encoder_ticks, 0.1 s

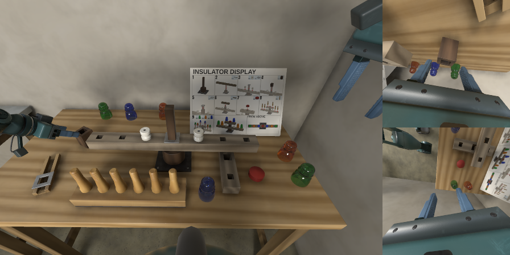R joints 127 63 -94 108 -64 111 -61, 372 -298 376, 1 1 -100, 94 35 1, 48. L joints 87 66 -109 63 136 -36 126, 601 479 102, 61 -31 -73, 44 90 -2, 69. Torso joints 356. Base. Head 0 40. Camera 114 0 533, 76 0 -64, 0 -100 0
3496,2766,974,3278,1317,3311,1353,48,3033,2796,805,2765,3600,1634,3483,69,356,0,0,2048,2048,2504

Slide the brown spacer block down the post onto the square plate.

3496,2766,974,3278,1317,3311,1353,48,3022,2786,809,2753,3607,1637,3476,69,356,0,0,2048,2050,2505
